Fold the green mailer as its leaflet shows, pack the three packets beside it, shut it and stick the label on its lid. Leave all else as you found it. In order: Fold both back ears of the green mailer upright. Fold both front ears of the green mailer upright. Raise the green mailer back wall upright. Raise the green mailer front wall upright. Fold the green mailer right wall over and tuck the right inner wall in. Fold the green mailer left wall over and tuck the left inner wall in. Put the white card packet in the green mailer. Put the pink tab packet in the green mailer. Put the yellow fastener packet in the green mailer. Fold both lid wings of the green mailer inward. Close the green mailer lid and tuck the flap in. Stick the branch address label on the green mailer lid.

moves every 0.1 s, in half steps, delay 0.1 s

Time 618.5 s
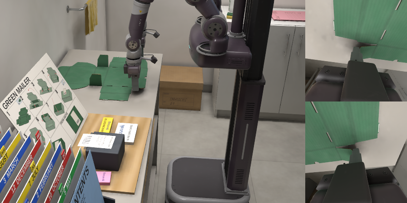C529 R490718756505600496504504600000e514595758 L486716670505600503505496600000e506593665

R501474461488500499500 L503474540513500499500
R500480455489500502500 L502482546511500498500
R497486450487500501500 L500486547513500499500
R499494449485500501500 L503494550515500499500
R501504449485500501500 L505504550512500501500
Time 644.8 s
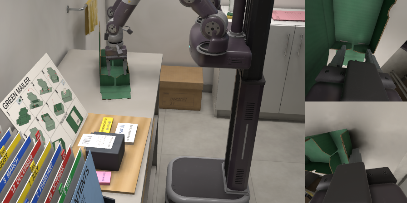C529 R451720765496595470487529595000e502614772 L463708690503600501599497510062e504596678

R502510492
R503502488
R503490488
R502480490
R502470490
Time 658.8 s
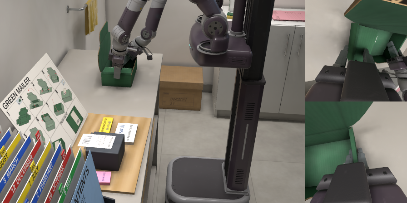C529 R464721743439579510509494599015e526611744 L464706691490594532508469595048e507594666

hold
hold
hold
L494508507489498512500
L487518511481496522497
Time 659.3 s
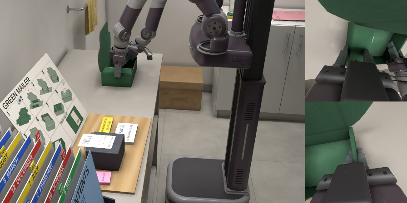C529 R464721743439579510509494599015e526611744 L464707693489595528508473596048e507593670

L487524511479496528500
L485528511485496531494
L484526507489496532500
L483524504493496531490
L484522500497498532500
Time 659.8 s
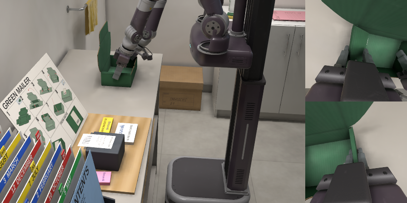C529 R464721744439579510509494599015e526611744 L461711693462592510509493599040e514597677

L485524501496498534490
L486518497492498535490e545554500
L487516501491500533490e505528513
L490512500491502521490
L497512497490500508490
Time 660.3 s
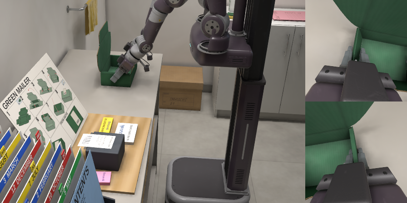C529 R464721744439579510510494599015e525611744 L458715691437577504510502600026e527610676

L497512497491498502490
L498510500496498501490
hold
hold
hold
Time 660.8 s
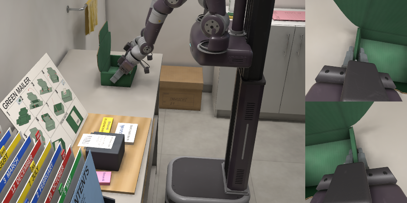C529 R464721744439579511510494599015e525611744 L458715690436576502510505599020e526610677

hold
L499508504496498501490
hold
hold
L499506504
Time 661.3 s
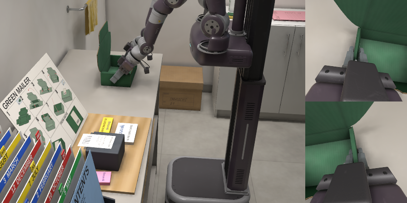C529 R464721744439579510510494599015e525611744 L458715690436576502510505599018e527610677

hold
hold
hold
L499504514502498500510
L499502520506498499500
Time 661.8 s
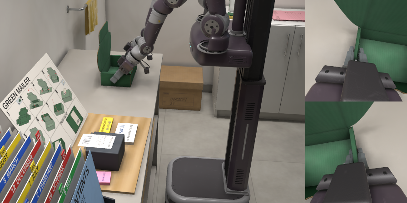C529 R464721744439579510510494599015e525611744 L458715690436577502510505599017e526610677

L498502508500498502492
L497504493491498502490
L499506496492498500490
L500506500496498501490
L500504502498500502490
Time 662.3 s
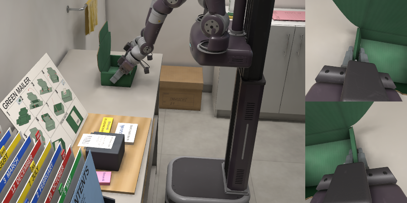C529 R464721744439579510510494599015e525611744 L458716690435576502510506599021e526611677

hold
hold
hold
L499504504496498499490
hold
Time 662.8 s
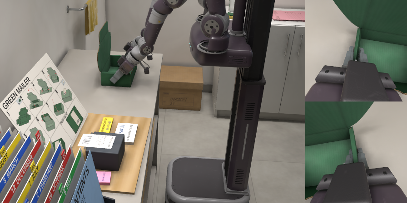C529 R464721744439579510510494599015e525611744 L458715690435576502510505599018e526611677

hold
L499504506496498501500
hold
L499506504
L500512500496498501504
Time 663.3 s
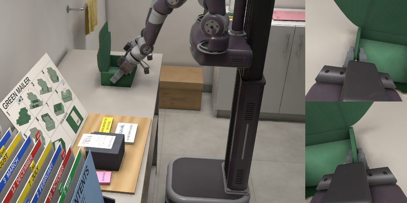C529 R464721744439579510510494599015e525611744 L458715689436576502510505599017e526611676

L499520496
L499530494
L499534496
L500532498498498500504
L500534498
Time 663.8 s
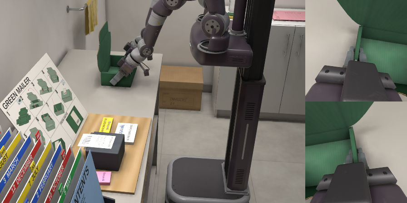C529 R464721744439579510510494599015e525611744 L458718689436577502510506599016e525613677

L498534498
L498530500
hold
hold
Le492522508
hold
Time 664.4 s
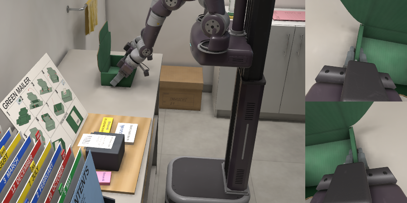C529 R464721744439579510510494599015e525611744 L458719689437578501509505599015e524613677

hold
hold
hold
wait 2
R500502498496498509513 L498504500505502505513
R497484495488496508500 L500484500512502503500
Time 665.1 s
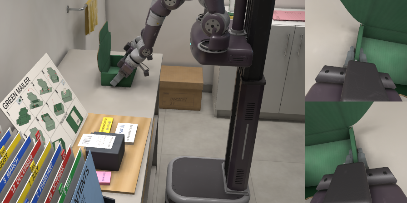C529 R464721744439579510510494599015e525611744 L458719689437578501509505599015e523613677

R501466496485498495500 L502466500512500490500
R509456498486498478500 L508454500509500477500
R515450499489498469500 L515450499505502468500
R515454499491498467500 L515452499504502466500
R509462498494498472500 L510464500501502469500
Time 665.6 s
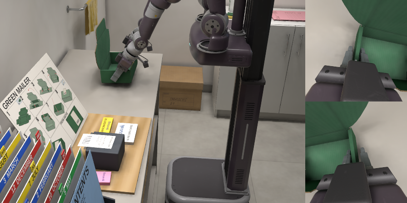C529 R465712743451587500508505600028e527601748 L460711689450586508509496599028e524602674

R507474497497498479500 L508476500499502475500
R506478499498498481500 L508480500499502479500
R510480500498498481500e467474499 L511480498498500481500e477472503
R511484496498498483500e487488505 L511482498498500483500e496488499
R513486499502500484500e502498500 L510482494495500485500e498492500
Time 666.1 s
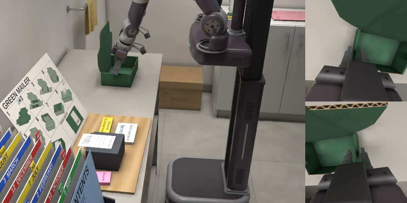C529 R467705742470595495508508599028e516587749 L462704689471595509510493599028e511587675

R510486502505500485500 L507484497495500487500
R505490503504500484500 L504490499495500485500
R502488502504500484500 L502488500495500485500
R502490500503500488500 L502490500496500489500
hold
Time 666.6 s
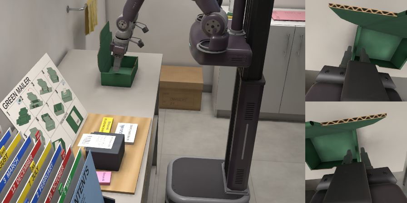C529 R468701742484599497509504600028e516586749 L463700688484599505509497600028e510586676

hold
hold
hold
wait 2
R502498500 L504498499
hold
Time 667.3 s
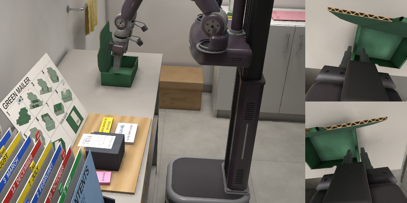C529 R469701742486599498508503600028e516586749 L463700688486599504509497600028e510586676

L504500499
hold
hold
hold
R518490518501500496500 L508492475500488498500
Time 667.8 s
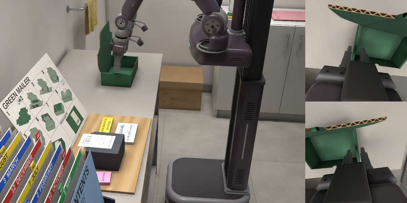C529 R469701742486599498508503600028e516585749 L463700688486599504509497600028e510585676

R536480539502502490472 L514486448501476496500
R549474554501502488500 L517486424501468494500
R555474564501504486500 L518490410502462492500
R563474576503504488500 L519496398500456490500
R567474583502504490500 L519498387500452490540
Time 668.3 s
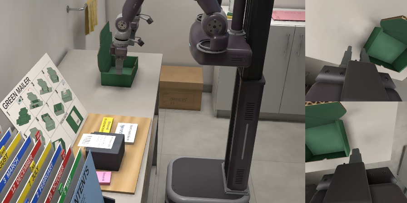C529 R479696755495600499511502599000e520580755 L466697671490600503483496598028e511583667

R568474581502504492500 L519500381500450492540
R560478571503504495500 L519500379500450492540
R552482559 L518500377500450492533
R542484549501502496500 L518502377499450494500
R524490528 L519502379499450494500
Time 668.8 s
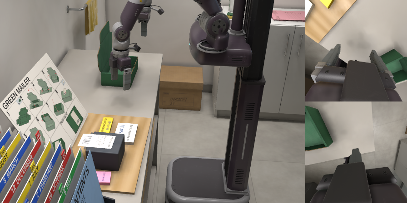C529 R494690773499600499514501599000e530573765 L470698640498600502441497581094e512583650

R510496510 L521502380499452494500
L521502380499450496500
L521504378498450498500
L523502382498450500500
L524500386496452499500
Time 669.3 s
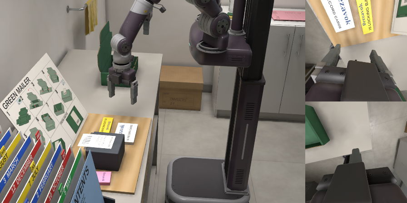C529 R496689775500600499514500599000e532572767 L475699608501600502412500547094e514588631

L523500399496456501500
L520502410496462501500
L519502424496468501500
L516500440498474502500
L510498465498484502500
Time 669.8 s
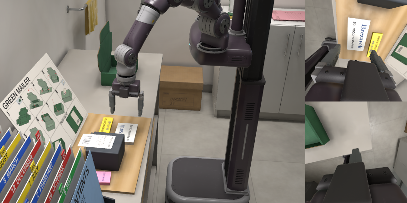C529 R496689775500600500514500599000e532572767 L480699584500600501401500513094e518593618

L505498489
L500498500498500500500
hold
hold
hold
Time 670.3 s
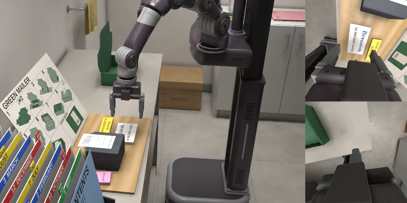C529 R496689775500600500514500599000e532572767 L481699581500600500400500509094e519595615

L504498501
hold
L503496503
R503498505
hold
hold
